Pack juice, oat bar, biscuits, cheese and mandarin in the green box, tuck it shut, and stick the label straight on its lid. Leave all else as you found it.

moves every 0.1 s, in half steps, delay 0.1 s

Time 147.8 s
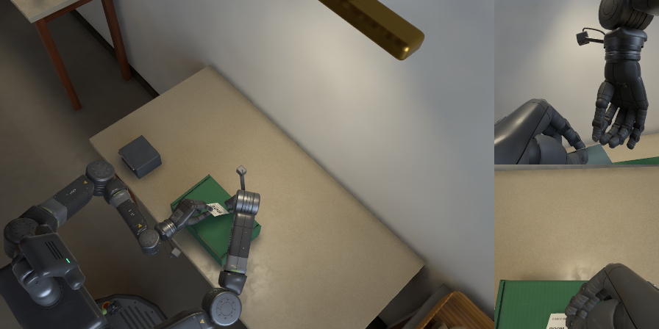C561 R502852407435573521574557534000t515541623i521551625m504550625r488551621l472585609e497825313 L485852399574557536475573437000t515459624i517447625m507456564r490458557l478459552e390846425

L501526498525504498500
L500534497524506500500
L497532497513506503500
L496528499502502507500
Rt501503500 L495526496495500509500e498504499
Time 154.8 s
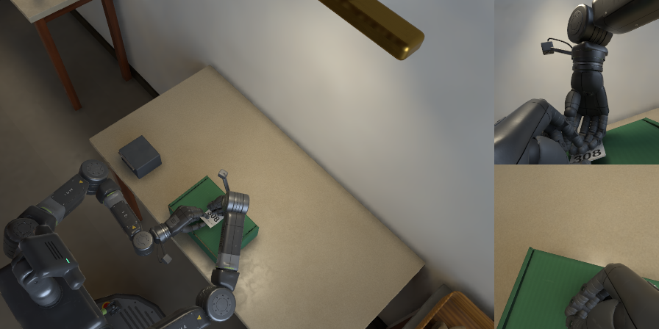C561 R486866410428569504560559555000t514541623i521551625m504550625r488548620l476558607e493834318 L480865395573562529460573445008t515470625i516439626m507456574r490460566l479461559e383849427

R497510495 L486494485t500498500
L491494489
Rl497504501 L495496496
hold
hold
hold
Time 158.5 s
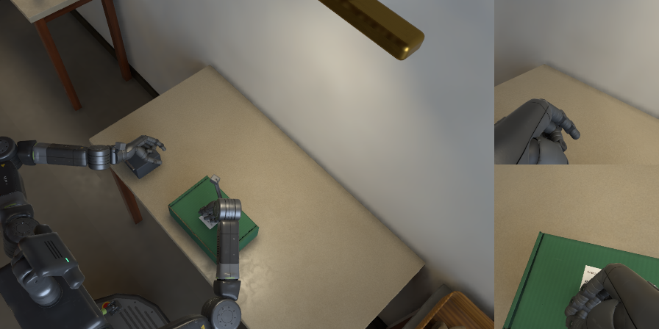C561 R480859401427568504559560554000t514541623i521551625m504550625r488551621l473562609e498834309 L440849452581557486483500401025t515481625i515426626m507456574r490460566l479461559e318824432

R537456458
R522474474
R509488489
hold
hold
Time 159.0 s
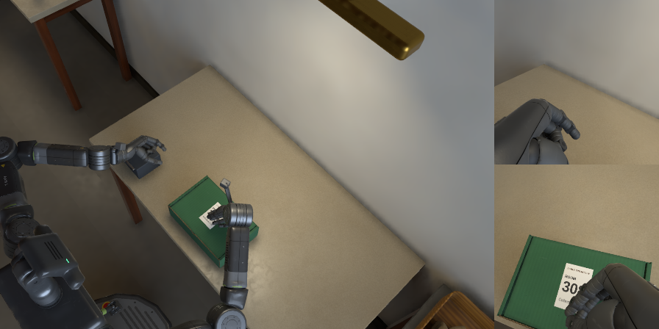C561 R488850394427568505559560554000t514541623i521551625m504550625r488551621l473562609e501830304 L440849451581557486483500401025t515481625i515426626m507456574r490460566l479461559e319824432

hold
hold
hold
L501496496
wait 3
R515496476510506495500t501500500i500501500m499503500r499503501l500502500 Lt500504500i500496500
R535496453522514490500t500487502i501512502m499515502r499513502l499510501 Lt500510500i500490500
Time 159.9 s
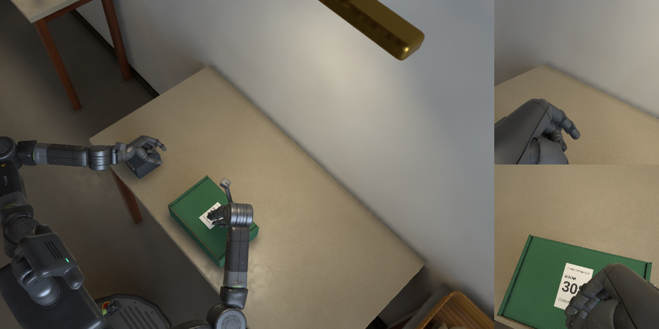C561 R488850394427568504559560554000t514541623i521551625m504550625r488551621l473562609e501831304 L440849451581557486483500401025t515481625i515426626m507456574r490460566l479461559e319824432

R561496423533526483500t500473502i502527502m500525502r500524501l499516501
R575496406541532480500t500470500i500534500m500526500r500526500l500517500e519534340
R585496391548538478500i499521498r501517499l501513499
R585498389552538476500m500512499r500510499l501508499
R584500390551538475500t500497500r500507499l500506499 L498500499
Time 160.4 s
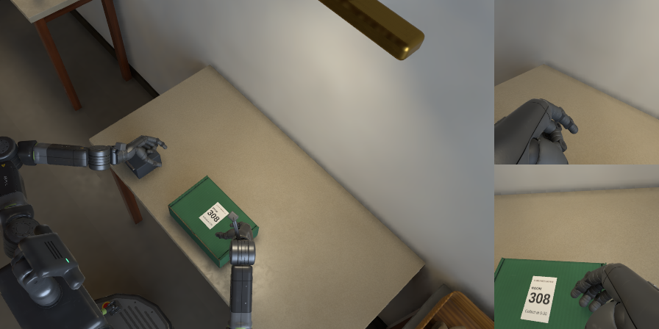C561 R503850378442572538577535553053t515512625i522583626m504578626r487578623l472581610e505838273 L441849451581557486483500401039t515490625i515416626m507456574r490460566l479461559e319824432

R579498399546534477500i500501500
R562498419537528482500l500502500
R545498441527520487500
R525498468515512492500
hold
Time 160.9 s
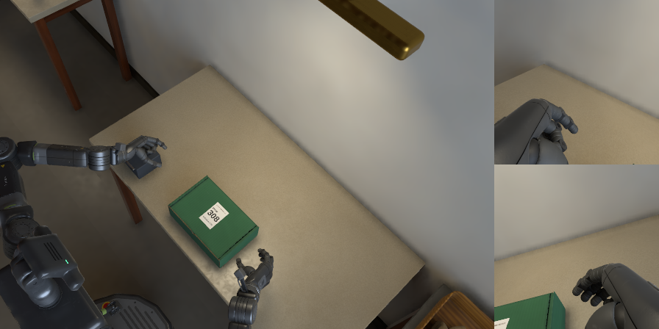C561 R521849357469559574593503537060t515509625i521584625m504584625r487585622l472587609e496840237 L440849451581557487483500401039t515490625i515416626m507456574r490460566l479461559e319824432

hold
hold
hold
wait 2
R497498500 L499498502
hold
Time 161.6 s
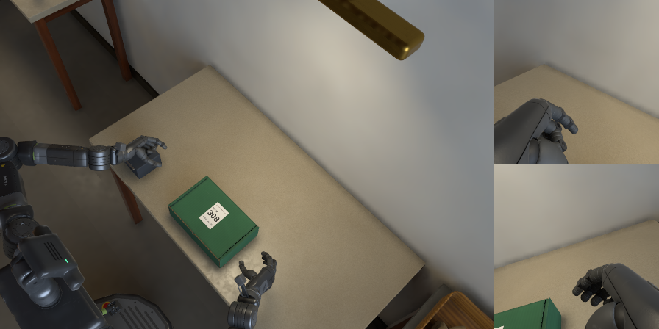C561 R522849356471558576594501535060t515509625i521585625m504584625r487585622l472587609e495839235 L440849451581557487483500401039t515490625i515416626m507456574r490460566l479461559e319824432

hold
L498498499
hold
hold
hold
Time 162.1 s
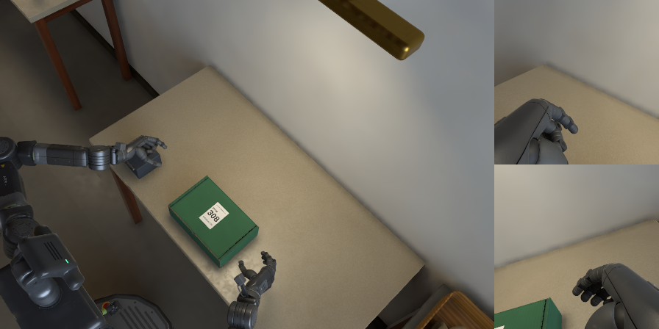C561 R522849356471558576594501535060t515509625i521585625m504584625r487585622l472587609e495839235 L440849451581557487483500401039t515490625i515416626m507456574r490460566l479461559e319824432

hold
hold
hold
hold
hold
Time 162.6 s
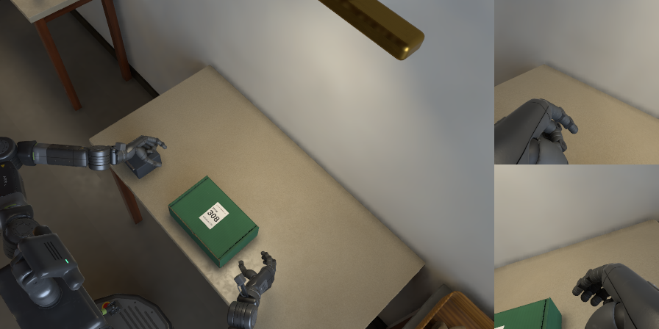C561 R522849356471558576594501535060t515509625i521585625m504584625r487585622l472587609e495839235 L440849451581557487483500401039t515490625i515416626m507456574r490460566l479461559e319824432

done
